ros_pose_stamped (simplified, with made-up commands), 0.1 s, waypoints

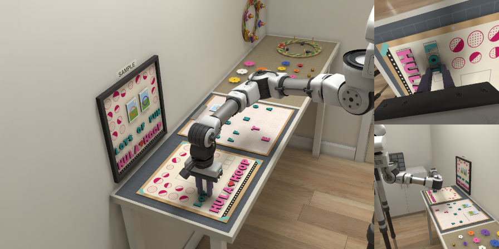R 634 253 14, 0 -1 -100, 100 1 0, 23. Base. Camera 135 1134 929, 44 -72 -54, -87 -48 -7
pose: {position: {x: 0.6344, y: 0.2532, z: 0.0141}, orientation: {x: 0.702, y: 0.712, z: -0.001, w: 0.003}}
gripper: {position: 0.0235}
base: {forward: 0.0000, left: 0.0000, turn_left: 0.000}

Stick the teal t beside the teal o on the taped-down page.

pose: {position: {x: 0.6344, y: 0.2532, z: 0.0121}, orientation: {x: 0.704, y: 0.710, z: -0.002, w: 0.002}}
gripper: {position: 0.0335}
base: {forward: 0.0006, left: -0.0004, turn_left: 0.001}
